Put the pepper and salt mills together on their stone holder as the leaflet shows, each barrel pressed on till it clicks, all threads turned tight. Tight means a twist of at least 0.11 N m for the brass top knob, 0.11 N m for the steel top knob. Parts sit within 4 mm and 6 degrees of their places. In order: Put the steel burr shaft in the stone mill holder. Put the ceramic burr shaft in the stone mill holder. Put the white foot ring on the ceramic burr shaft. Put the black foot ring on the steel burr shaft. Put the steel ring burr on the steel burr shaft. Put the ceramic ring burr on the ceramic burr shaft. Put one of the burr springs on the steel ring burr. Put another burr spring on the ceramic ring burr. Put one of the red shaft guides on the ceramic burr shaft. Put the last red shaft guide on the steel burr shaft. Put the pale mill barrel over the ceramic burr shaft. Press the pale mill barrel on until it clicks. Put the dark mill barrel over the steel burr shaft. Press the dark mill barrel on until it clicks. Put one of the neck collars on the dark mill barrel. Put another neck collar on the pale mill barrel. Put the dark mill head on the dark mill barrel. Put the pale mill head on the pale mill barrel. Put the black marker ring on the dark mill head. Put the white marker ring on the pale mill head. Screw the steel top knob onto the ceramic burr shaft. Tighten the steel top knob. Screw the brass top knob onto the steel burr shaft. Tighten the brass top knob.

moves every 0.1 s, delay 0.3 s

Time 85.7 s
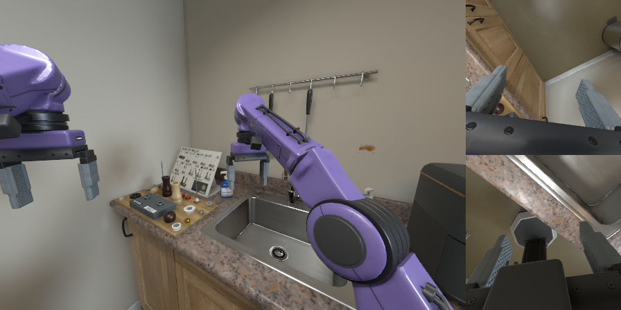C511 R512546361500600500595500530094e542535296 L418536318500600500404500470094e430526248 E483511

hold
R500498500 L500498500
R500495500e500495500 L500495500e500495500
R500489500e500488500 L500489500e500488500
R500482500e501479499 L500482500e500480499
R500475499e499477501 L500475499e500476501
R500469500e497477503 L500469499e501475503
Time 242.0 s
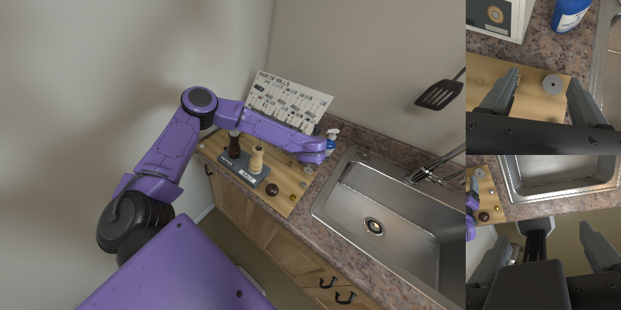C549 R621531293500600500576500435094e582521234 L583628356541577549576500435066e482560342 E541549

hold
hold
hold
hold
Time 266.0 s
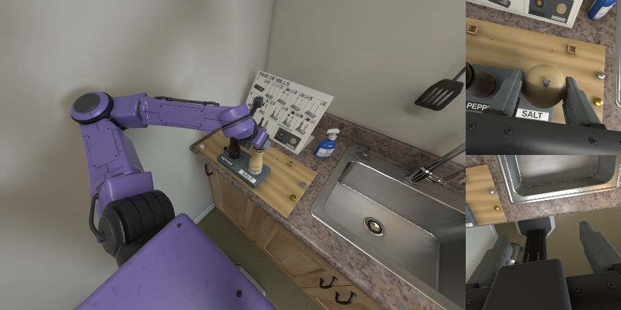C549 R621531293500600500576500435094e582521234 L527599354543577547574500433053e419557334 E541549

hold
L500500500500500500516
hold
hold
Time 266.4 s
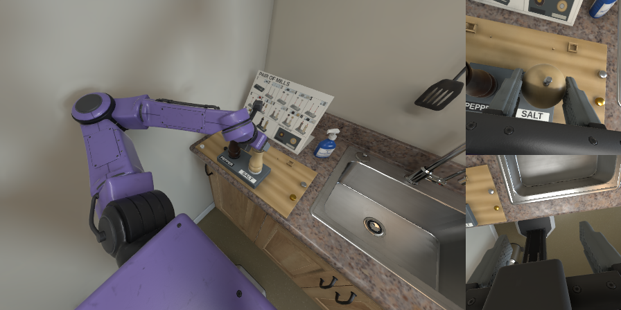C549 R621531293500600500576500435094e582521234 L527601353543577547574500433053e419557334 E541549

hold
L499497499500501501500
L495484496499503502500
L488469493497507504500
L478457495495512506500
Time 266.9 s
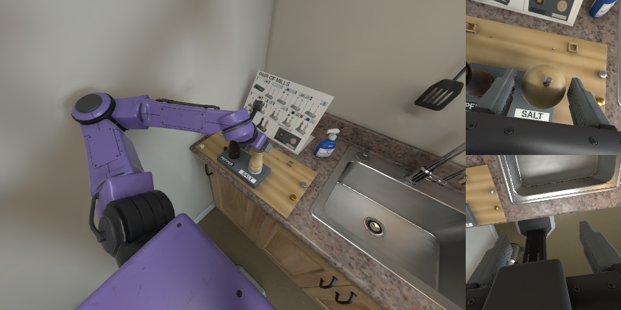C549 R621531293500600500576500435094e582521234 L527601354543577547574500433069e419557334 E541549

L468455499493517508500
L459463508492520509500
L453474518492522509500
L449488528493523510500
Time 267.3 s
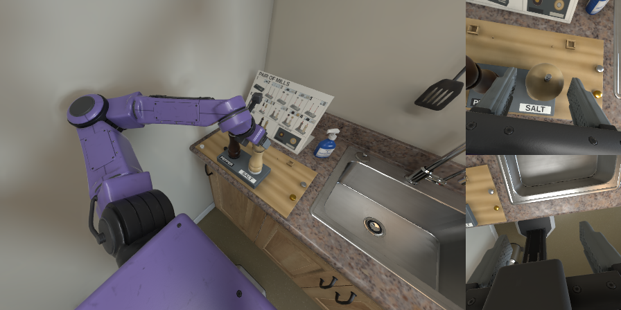C549 R621531293500600500576500435094e582521234 L522591352543580541568501427069e414559331 E541549

L447498535494523510500
L448506538495523511500
L450511539496523511469
L454516538497523511500
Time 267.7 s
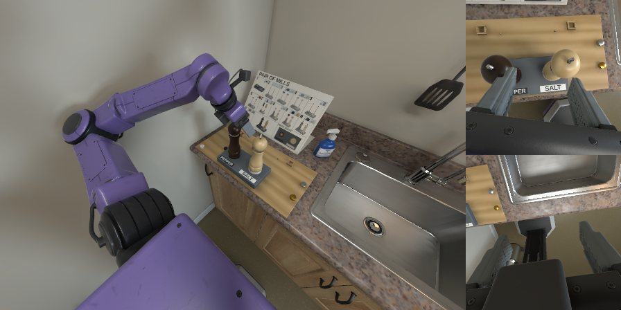C549 R621531293500600500576500435094e582521234 L507583358543587524548500412069e408569327 E541549

L460521536497523511500
L469528534498523512500
L480536531499523512500
L491545528500522513500
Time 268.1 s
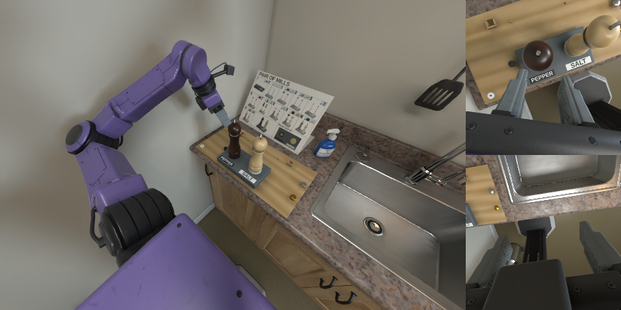C549 R621531293500600500576500435094e582521234 L491586371537593509523500403038e407573327 E541549

L499551525501522513500
L506557522502521514500e521482516
L511561521503521513500e528482519
L514565519503520513500e532485520
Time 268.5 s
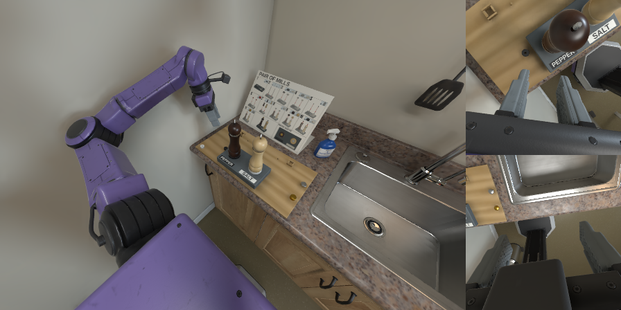C549 R621531293500600500576500435094e582521234 L485598381525597499498500400038e411567329 E541549

L514566518504519512500
L510564514504515510500
L505557511504511508500
L501539506
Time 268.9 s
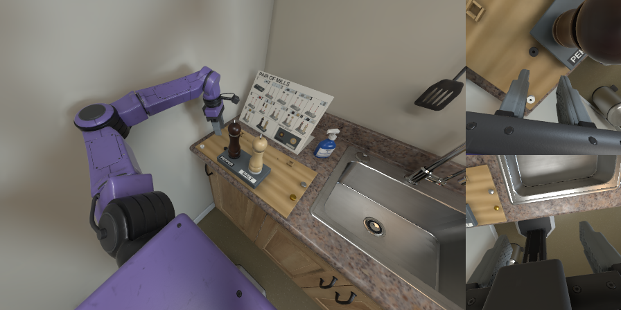C549 R621531293500600500576500435094e582521234 L488618388509600497474499403038e420562336 E541549

L500520503502503502500
L500506500
hold
L500500499500500500500
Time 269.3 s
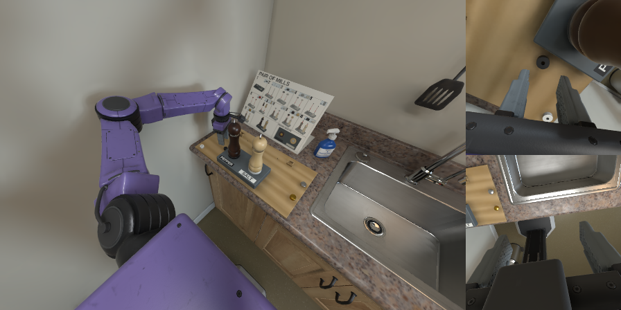C549 R621531293500600500576500435094e582521234 L490635391500600500462500407038e426562339 E541549

hold
L500505500
L500513500
L500521500
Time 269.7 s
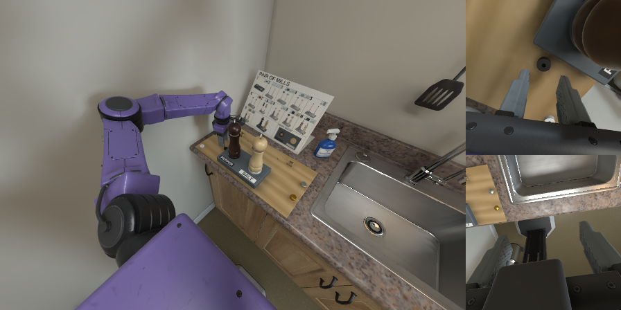C549 R621531293500600500576500435094e582521234 L490636391500600500462500408038e426562339 E541549

L500524500
L501522501
L501518501
L500512500
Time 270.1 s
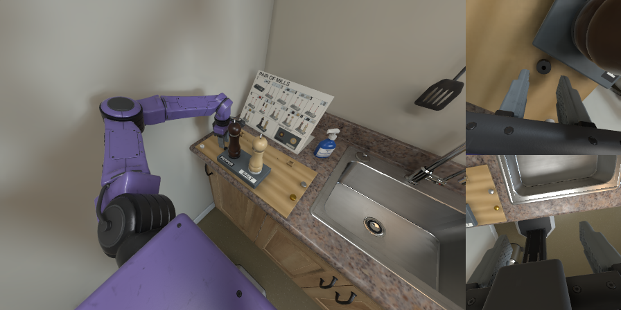C549 R621531293500600500576500435094e582521234 L490640391500600500462500408038e428563340 E541549

hold
hold
hold
L500500500
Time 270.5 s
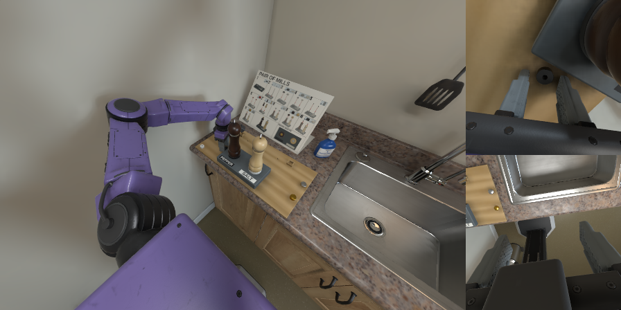C549 R621531293500600500576500435094e582521234 L490646391500600500462500408038e429564341 E541549

hold
L500500500500500500462
hold
hold
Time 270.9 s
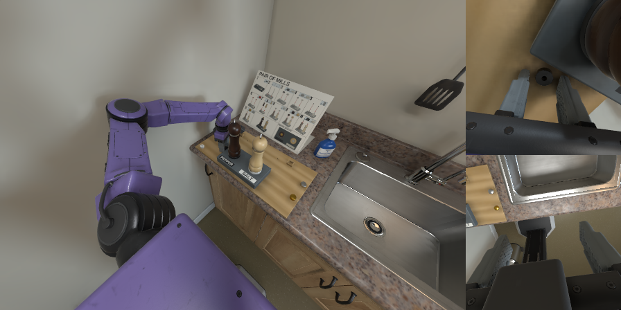C549 R621531293500600500576500435094e582521234 L490647391500600500462500408038e429564341 E541549

hold
L501497500
L501483500
L502466500
L502448499
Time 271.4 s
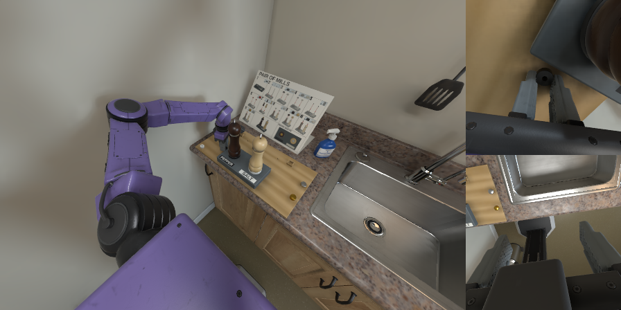C549 R621531293500600500576500435094e582521234 L490646391500600500462500408021e429564341 E541549

L502438498
L501433496
L501432494
L501432490
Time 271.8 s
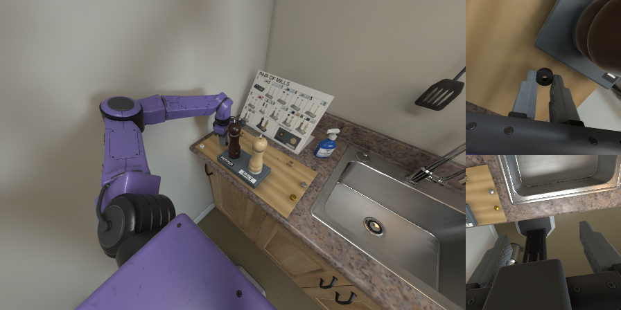C549 R621531293500600500576500435094e582521234 L490633391500600500462501408021e426561339 E541549

L502432487
L503432484499498501500
L506433481
L512436477
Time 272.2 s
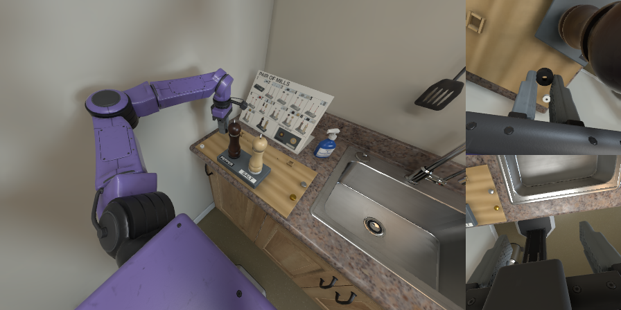C549 R621531293500600500576500435094e582521234 L491610389500600500462501408021e424555336 E541549

L518443473500500500500
L524464470500501500500e509485498
L525486471
L519501479
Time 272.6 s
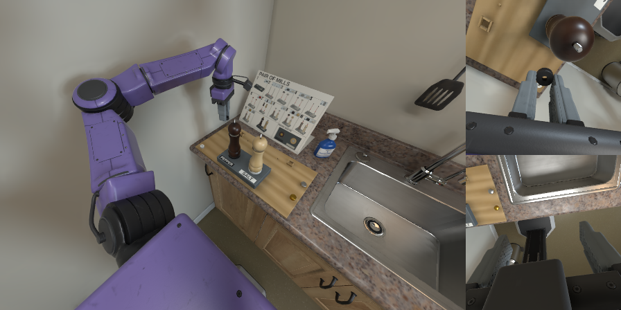C549 R621531293500600500576500435094e582521234 L494589382500600500463500407021e426547334 E541549

hold
hold
hold
hold
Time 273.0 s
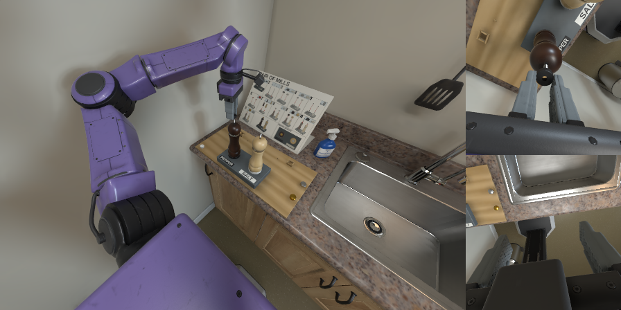C549 R621531293500600500576500435094e582521234 L500586374500600500462500407021e428545335 E541549

hold
L500503499
L500505500
L500508500
